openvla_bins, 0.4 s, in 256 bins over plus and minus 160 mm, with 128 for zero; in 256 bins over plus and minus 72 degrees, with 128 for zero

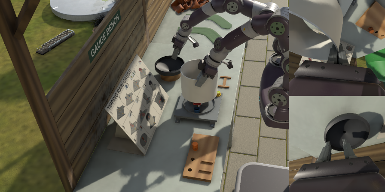R 177 -232 2046, -20 65 73, -43 61 -66, 39. L 245 -59 1648, -37 68 63, -2 68 -74, 8. Base. Camera 1274, -11 -76 -64

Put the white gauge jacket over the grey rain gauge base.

128 128 128 128 128 128 105 130 154 159 129 129 128 1 128 128 128
